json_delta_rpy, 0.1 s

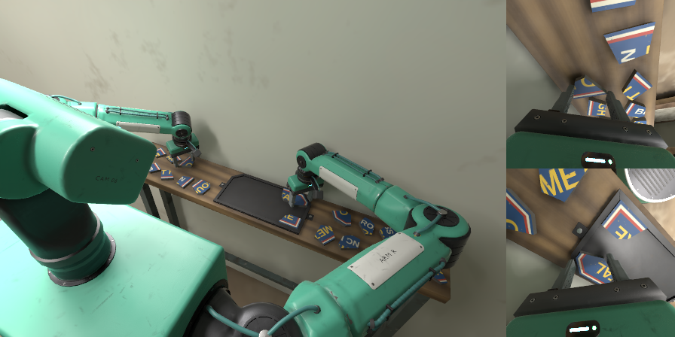R 635 -154 34, 5 6 -100, -73 68 0, 61. L 634 335 30, 13 21 -97, -84 54 0, 62. Base. Camera -25 -283 780, 67 32 -68, 43 -90 0

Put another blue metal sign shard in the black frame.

{"right": {"position": {"x": -3.5, "y": -4.1, "z": 5.5}, "rotation": {"roll": 0.0, "pitch": 0.1, "yaw": -6.4}}, "left": {"position": {"x": 0.4, "y": -12.2, "z": 6.9}, "rotation": {"roll": -0.1, "pitch": 0.0, "yaw": -3.4}, "grip": 0.52}}
